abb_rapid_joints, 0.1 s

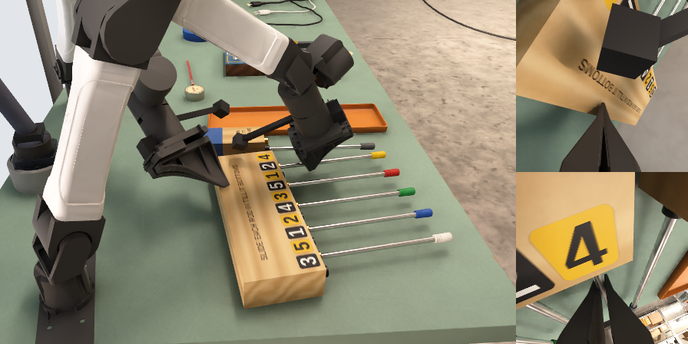R joints 22 24 102 23 89 28, 475 -110 822, 48 21 -85, 4 96 26, 7. L joints 70 25 108 -1 98 -83, 303 -171 859, 38 -65 -66, 33 -57 75, 0. Camera 194 -795 1310, 21 80 -57, 97 -26 0
T_ROB_R: MoveAbsJ [21.5,24.2,101.7,22.9,88.8,28.1], vmax, fine, tool0;
T_ROB_R: g_MoveTo 7.4;
T_ROB_L: MoveAbsJ [69.9,25.1,107.9,-1.2,97.8,-83.5], vmax, fine, tool0;
T_ROB_L: g_MoveTo 0.0;

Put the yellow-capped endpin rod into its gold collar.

T_ROB_R: MoveAbsJ [21.5,23.7,102.8,21.5,88.8,28.2], vmax, fine, tool0;
T_ROB_R: g_MoveTo 0.0;
